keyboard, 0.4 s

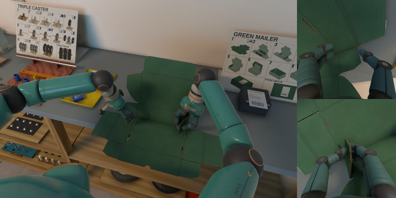R 155 642 524, -20 97 -11, -78 -10 62, 0, tips 0 -5 143, 12 8 147, -12 7 146. L -98 644 594, 20 95 24, -70 -3 71, 65, tips 0 41 146, 12 -40 147, -12 -40 147. Base. Camera 1551, 1 68 73, 100 -2 0

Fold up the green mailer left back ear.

R> thumb 0 -1 1 index 0 -1 -2 L> d16 f6 w33 k2
